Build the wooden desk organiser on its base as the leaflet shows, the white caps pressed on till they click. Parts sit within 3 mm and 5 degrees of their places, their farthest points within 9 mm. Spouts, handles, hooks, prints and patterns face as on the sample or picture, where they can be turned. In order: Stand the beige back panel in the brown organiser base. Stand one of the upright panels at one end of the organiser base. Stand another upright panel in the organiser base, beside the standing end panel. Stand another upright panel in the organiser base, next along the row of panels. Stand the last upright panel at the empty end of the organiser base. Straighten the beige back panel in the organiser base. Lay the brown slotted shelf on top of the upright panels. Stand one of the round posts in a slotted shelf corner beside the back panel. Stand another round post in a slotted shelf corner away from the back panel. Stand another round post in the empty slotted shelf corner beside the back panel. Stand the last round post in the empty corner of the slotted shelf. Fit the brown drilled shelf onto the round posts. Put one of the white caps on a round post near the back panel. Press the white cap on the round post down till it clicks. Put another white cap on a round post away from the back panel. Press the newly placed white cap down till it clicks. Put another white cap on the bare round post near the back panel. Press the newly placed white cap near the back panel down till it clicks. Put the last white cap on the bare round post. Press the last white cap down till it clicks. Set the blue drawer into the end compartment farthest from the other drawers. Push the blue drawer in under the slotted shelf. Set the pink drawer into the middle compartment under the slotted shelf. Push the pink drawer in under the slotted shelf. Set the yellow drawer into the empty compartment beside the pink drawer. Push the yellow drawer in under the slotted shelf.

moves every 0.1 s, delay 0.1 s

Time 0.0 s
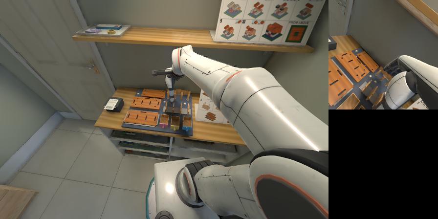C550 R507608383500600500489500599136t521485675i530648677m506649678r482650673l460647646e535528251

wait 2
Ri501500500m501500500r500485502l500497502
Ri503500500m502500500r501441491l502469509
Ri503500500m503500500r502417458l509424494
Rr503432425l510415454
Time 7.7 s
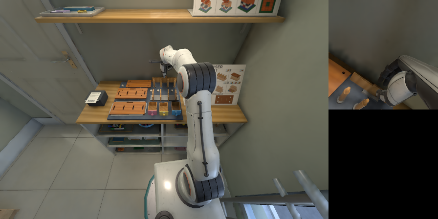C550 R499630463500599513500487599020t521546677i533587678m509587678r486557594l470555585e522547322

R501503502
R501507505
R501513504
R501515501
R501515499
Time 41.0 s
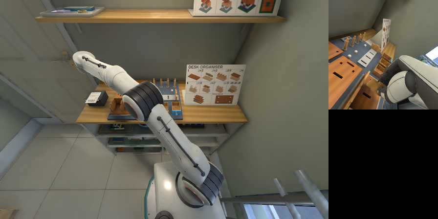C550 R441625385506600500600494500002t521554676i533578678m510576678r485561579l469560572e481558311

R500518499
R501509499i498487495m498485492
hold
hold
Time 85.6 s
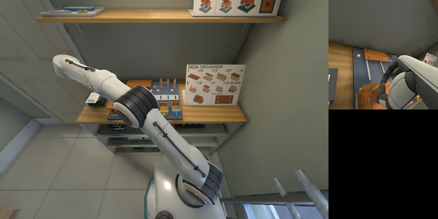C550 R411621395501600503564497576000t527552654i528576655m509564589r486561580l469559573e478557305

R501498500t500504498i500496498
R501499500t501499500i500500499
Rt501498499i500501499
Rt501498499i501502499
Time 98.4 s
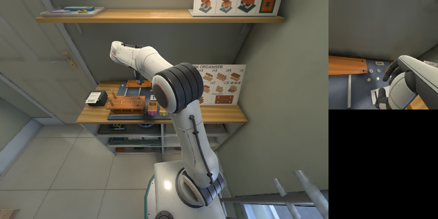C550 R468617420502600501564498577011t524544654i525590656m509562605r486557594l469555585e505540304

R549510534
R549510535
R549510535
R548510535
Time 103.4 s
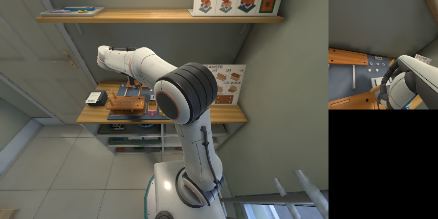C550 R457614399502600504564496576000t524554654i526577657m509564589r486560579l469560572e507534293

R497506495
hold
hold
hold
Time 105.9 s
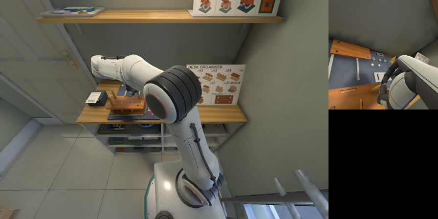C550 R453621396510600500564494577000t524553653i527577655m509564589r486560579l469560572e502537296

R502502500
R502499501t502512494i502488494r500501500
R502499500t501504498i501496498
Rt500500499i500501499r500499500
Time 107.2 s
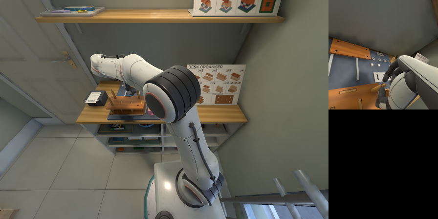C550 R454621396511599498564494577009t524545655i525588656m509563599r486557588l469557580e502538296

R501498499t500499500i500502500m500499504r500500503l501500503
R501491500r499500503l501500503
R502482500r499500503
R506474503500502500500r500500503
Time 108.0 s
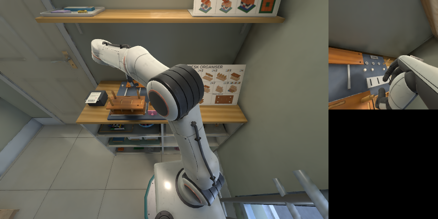C550 R461609402510600498570495571011t524543655i525590656m509562605r486557594l470555585e504537297

R547508535502513501500
R547511535502514501500
R546511535502514501500
R547512535502513501500
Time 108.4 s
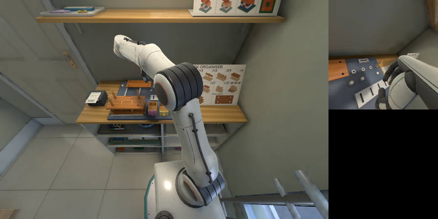C550 R481612417507600497583496555011t524543655i525590656m509562605r486557594l470555585e506541306

R547512534502513501500
R547512535502513501500
R547512536503513500500
R546512535503513500500
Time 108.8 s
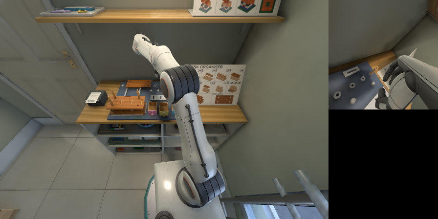C550 R502618433504600498593497538011t524543655i525590656m509562605r486557594l470555585e509548319

R544512533503513500500
R538515528502511500500
R529517521502508500500m500500501
R516517511502505500500
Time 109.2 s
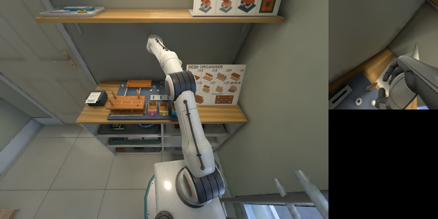C550 R519625446503600499598497520011t524543655i525590656m509562605r486557594l470555585e513561333

R507516504
R501509501
hold
hold
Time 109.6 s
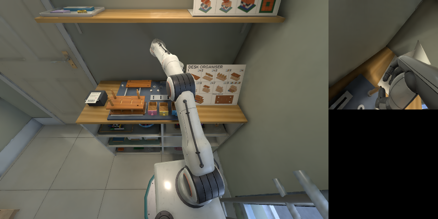C550 R522630449503600500598497517011t524543655i525590656m509561606r486557594l470555585e514565337

hold
R501505498
R501511497
R500513498
R500511498
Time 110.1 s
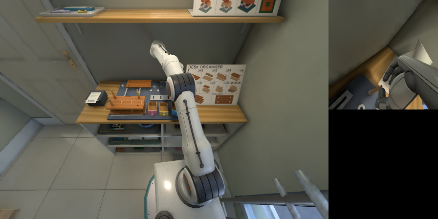C550 R522633448504600501598496517011t524543655i525590656m509561606r486557594l470555585e514565337

R500507499
hold
R501499499
Rt500503500i500498500
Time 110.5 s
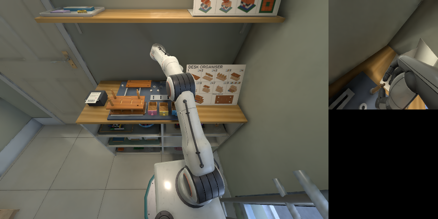C550 R522636448504600501598496517011t524543655i525590656m509561606r486557594l470555585e514565337

Rt500505500i500495500
hold
Rt500503500i500495500
Rt500502500i500495500
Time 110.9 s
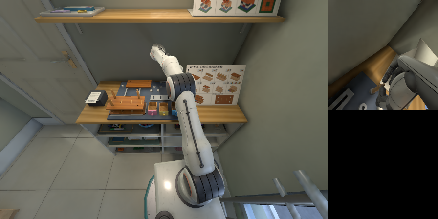C550 R522636448504600501598496517004t524548655i525586656m509561606r486557594l470555585e514565337

Rt500502500i501495500
Rt500503500i501495500
Rt500504500i501495500
Rt500504500i500495500
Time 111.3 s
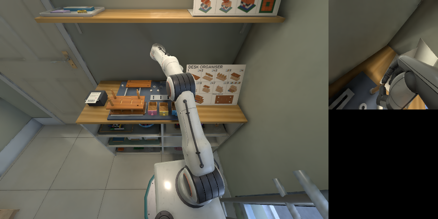C550 R522636448504600501598496517000t524551655i526580657m509561606r486557594l470555585e514565337

Rt500502499i500498499
Rt501508495i501492495m500500496r500500497l500501497
Rt502514492i503486491m500499495r500500496l501500496
R501498499t502516491i503485490r500500496l501501496
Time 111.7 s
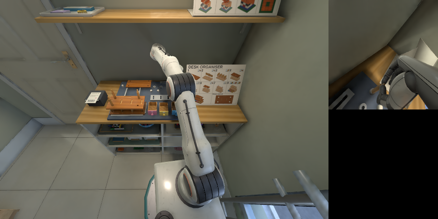C550 R522636448504600501598496517000t524553654i526578656m509562603r486557592l470556583e514565337

R500490499t502516492i503484491m500500495r500500496l501501496
R499481498m500500495r500500496l501501496
R492473490500497500500m500500495r500501496
R483469481500495500500m500500496r500501496l500501497
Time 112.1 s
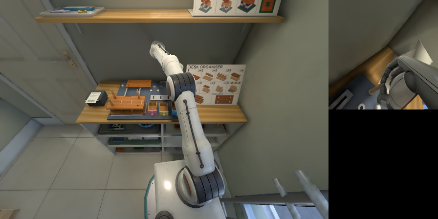C550 R522631447504600501598496518000t524554654i531577656m509561597r486557586l470557578e514564336

R474473472500492500500t504516492m500500496r500501496l500501497
R468481465499491500500m500500496r500501496l500501497
R466488463499490500500
R465492462500489500500t505516492m500502498r499502498l500501498
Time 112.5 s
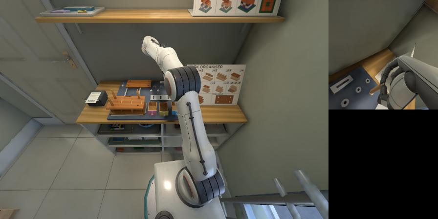C550 R509621435504600501595496530000t522554654i531576656m509561592r486558582l470558574e512551324

R466494462500490501500
R465494461499490501500
R465494463499490500500t506516492m500501499r500502499
R465494462499490500500
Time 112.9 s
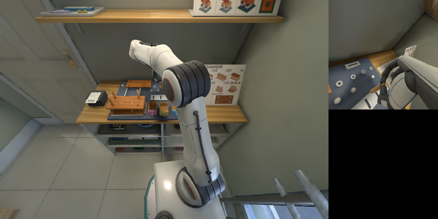C550 R493619419503600502589496545000t523554654i531576656m509563590r486560580l469559573e511540309

R466493462499489501500
R466493462499489501500
R465494462499490501500
R465494462499490500500
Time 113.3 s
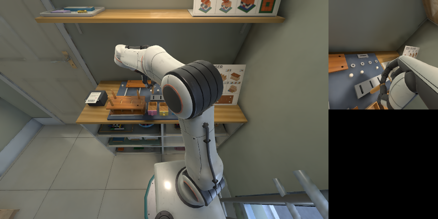C550 R477616402503600503581496559000t523554654i531576656m509564589r486561580l469559573e511534296

R466494463499490500500t507516492
R466494463499490501500
R467495464499490501500
R470496468499490501500
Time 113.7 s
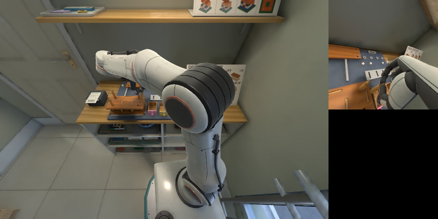C550 R462614386503600503570495571000t525553654i531576656m509564589r486561580l469559573e512531287

R480501478499493501500
R491506488
R497505496
Rt505513494i498487493m500501499r499501499l500501499
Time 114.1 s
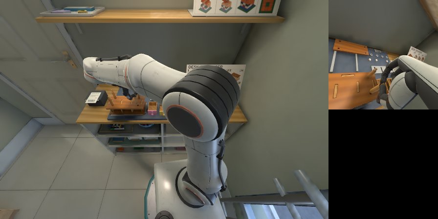C550 R454615378503600503564496576000t525553654i531576656m509564589r486561580l469559573e512530283

Rt504508496i497492495m500501498r499501498
Rt503507497i497493496
Ri500494497m499500500
Rm500500501r500500501
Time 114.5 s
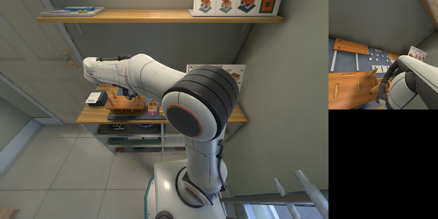C550 R453615378502600503565497576000t528553654i526577656m509565588r485562578l468560572e512530283

R503501500
R504503499t500508497i501492496
R505504498t500509496
R504505498
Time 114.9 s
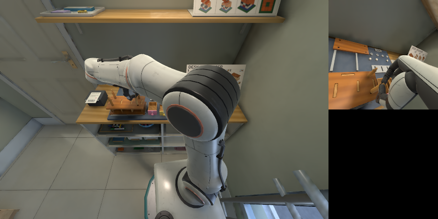C550 R454617378502600502565497576000t527553654i526577657m509565589r486562579l468560572e512530283

R502506499i502491495
R500507500t501510496
R499509500
R499512499t501512495i502489494
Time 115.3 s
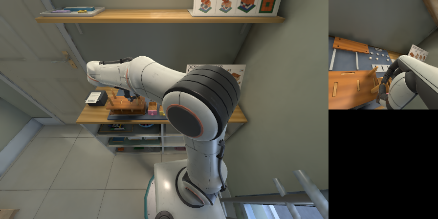C550 R454619378502600503565496576000t527553654i527577656m509565589r486562579l468560572e512530283

R501515498t501513494i502487493
R502516497t502515493i503486493
R502515497t501517492i503485492
hold
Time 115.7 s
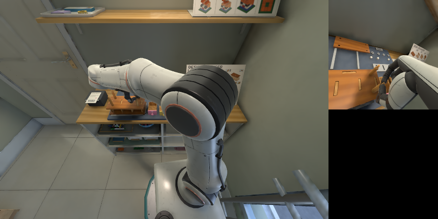C550 R454622378502600504565496576000t528553653i530577655m509565589r486562579l468560572e511530284

hold
Rt500516494
hold
R502512499
R501508499
R501504500
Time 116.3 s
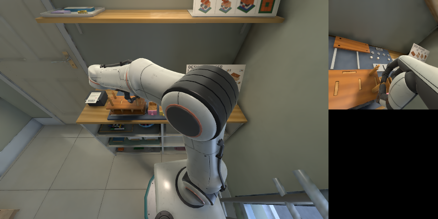C550 R454622378501600504565496576000t527553652i530577655m509565589r486562579l468560572e512530283

R501501500
R501500500t500508497i499491496
R501500500t500500499i500500499
R501500499t500499499i500501499
